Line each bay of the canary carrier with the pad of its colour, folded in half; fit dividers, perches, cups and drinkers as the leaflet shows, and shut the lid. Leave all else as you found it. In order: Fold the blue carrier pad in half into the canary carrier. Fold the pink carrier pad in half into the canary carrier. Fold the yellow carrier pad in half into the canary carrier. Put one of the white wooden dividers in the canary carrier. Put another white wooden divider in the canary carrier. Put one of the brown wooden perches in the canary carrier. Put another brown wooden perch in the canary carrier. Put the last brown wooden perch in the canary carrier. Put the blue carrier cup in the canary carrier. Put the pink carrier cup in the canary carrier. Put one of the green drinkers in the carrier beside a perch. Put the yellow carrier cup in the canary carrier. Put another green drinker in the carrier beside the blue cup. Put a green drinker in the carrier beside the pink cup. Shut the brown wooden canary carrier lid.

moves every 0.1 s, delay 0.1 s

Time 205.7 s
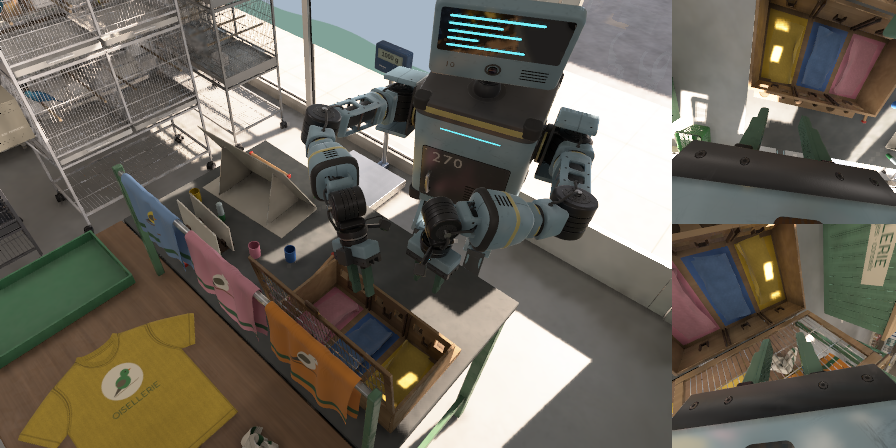C546 R520732415519587454564453439034e492686516 L556731422500600500428500570043e631687438

B500485495
B500482495
B500480494
B500478494
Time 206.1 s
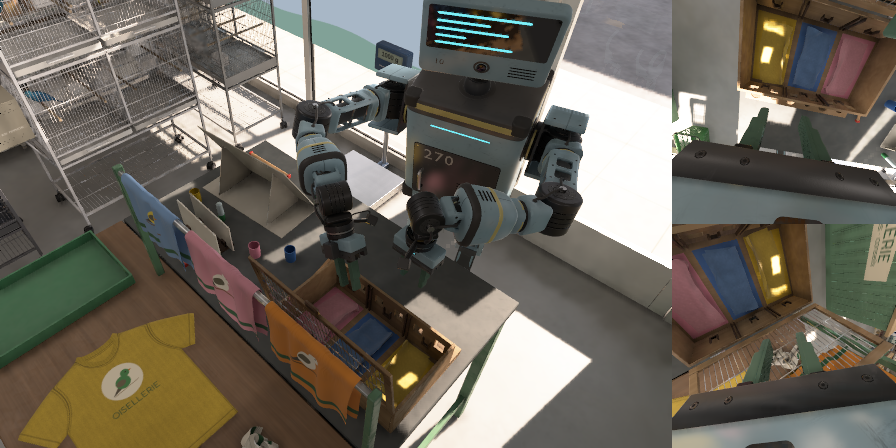C546 R513732419518587454563453438034e486686521 L549732425500600500429500571043e624687441

B500477493
B500475492
B500472492
B500470492
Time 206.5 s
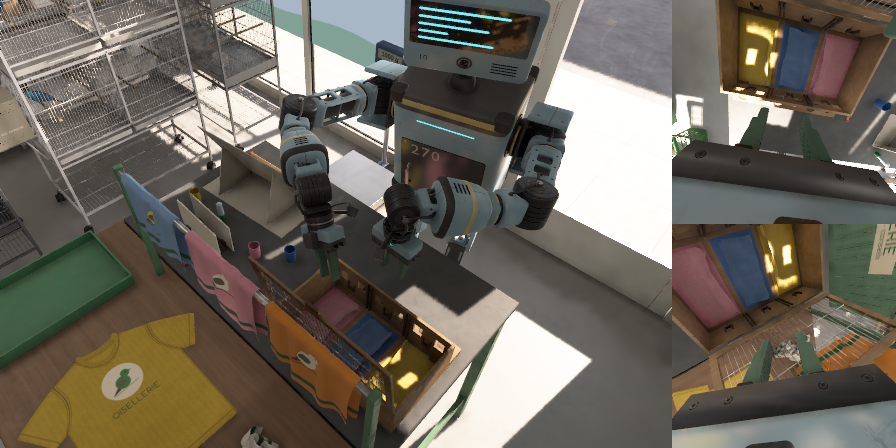C546 R499732427517587453561453436034e477686528 L536731432500600500431500572043e612687445

B500469491
B500467490
B500466489
B500465489
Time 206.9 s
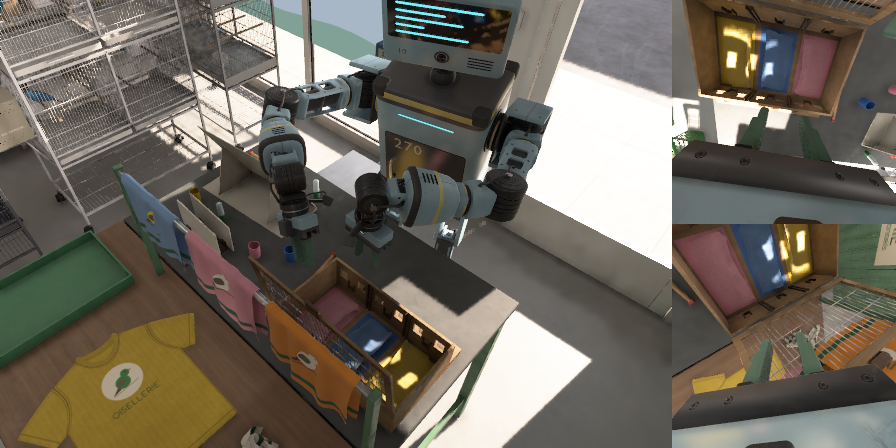C546 R483732437516587453560453435034e464686539 L520731441500600500433500574043e597687452

B499463489
B499463489
L500499501 B500462489
B500462489
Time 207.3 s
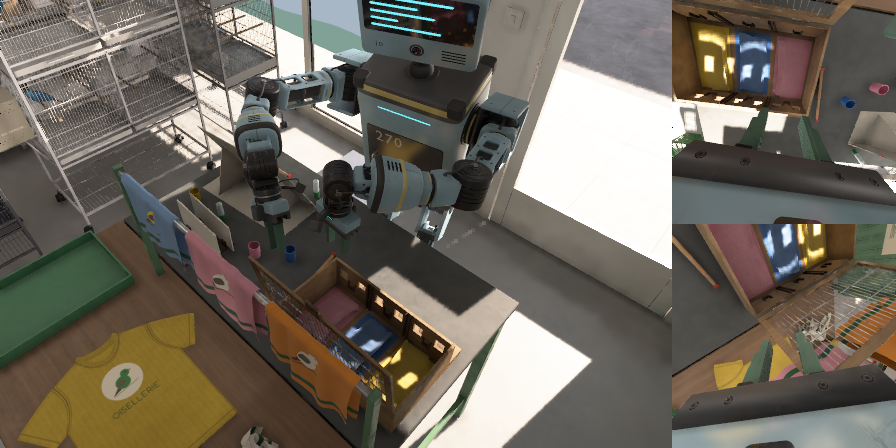C546 R465732450514587452557453433034e450686551 L502731453500600500436500577043e580687460

B500461489
B500461488
B500460488
B500460488
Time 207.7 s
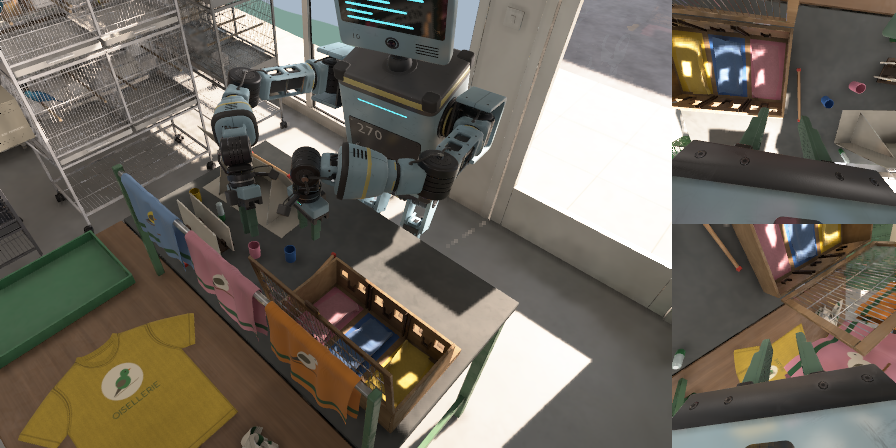C546 R446732463512587452555453431034e435686565 L483731465500600500438500579043e562687470

B500461489
B500461489
B499462488
B499463488
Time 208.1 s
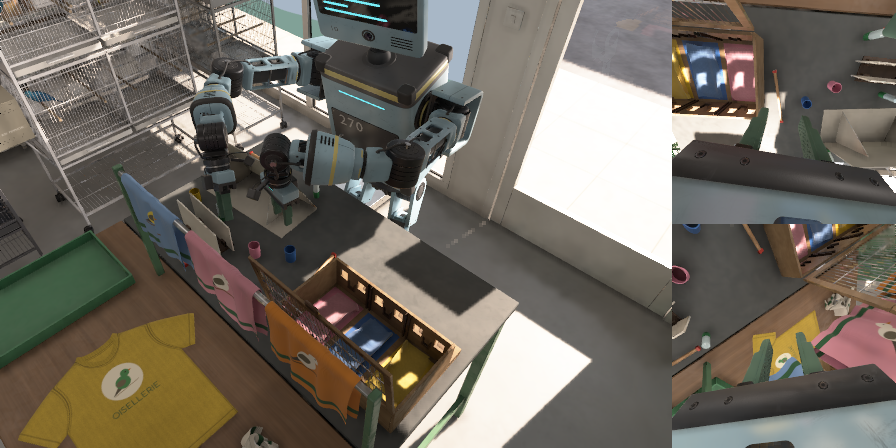C546 R428732477511587451552453429034e420686580 L465731478500600500441500581043e543687480

B500463489
B500464490
B500466490
B500467490
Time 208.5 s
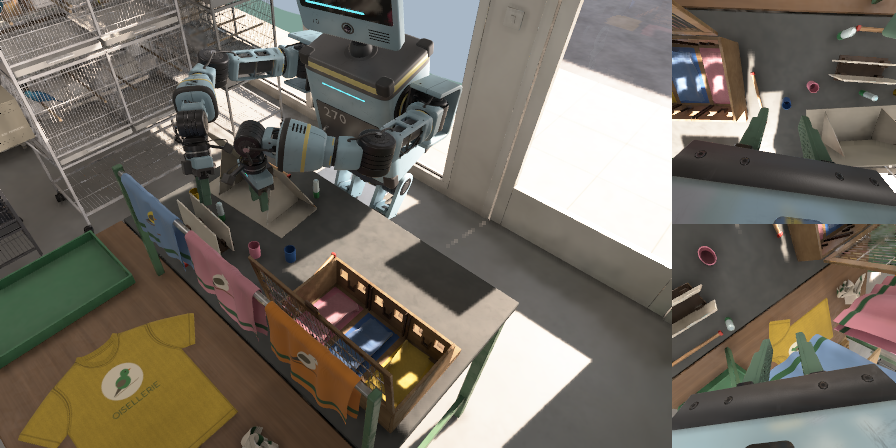C546 R412732491509587451550453427034e407686594 L449731490500600500444500583043e527687490

B500468491
B500469491
B500472491
B500474492
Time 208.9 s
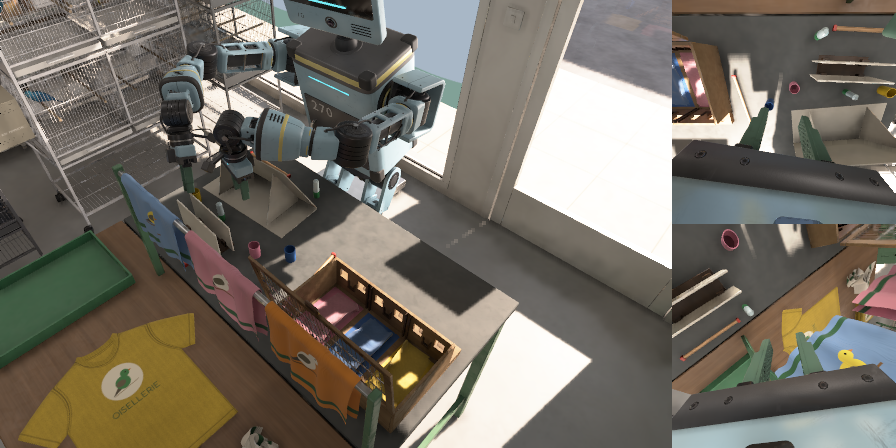C546 R398732504508587451548453426034e396686607 L435731502500600500446500584043e513687499

B500475493
B500477494
B500480494
B500482494
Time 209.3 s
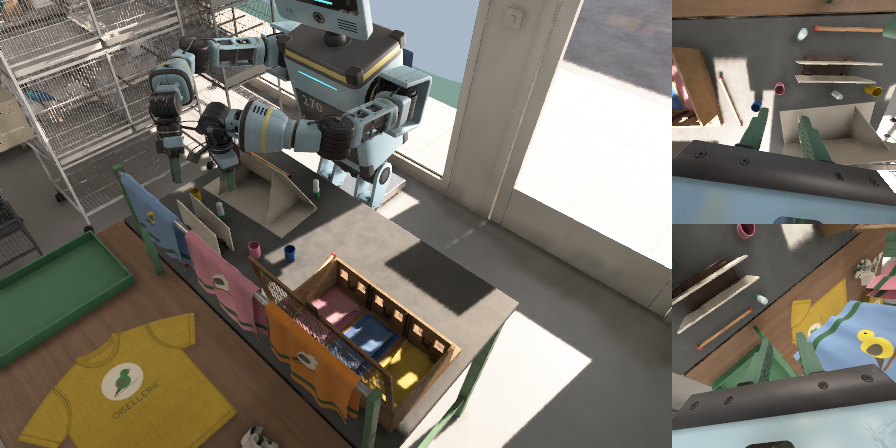C546 R388732513507587450546453425034e387686617 L424731511500600500448500586043e502687507

B500484495
B500487496
B500489497
B500491497
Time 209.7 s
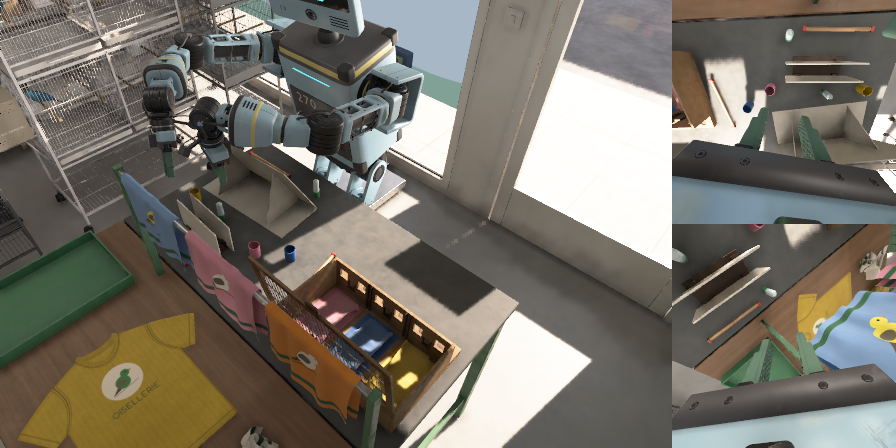C546 R381732520506587450545453424034e382686624 L418731516500600500450500586043e495687512

B500494498
B500497499
hold
hold
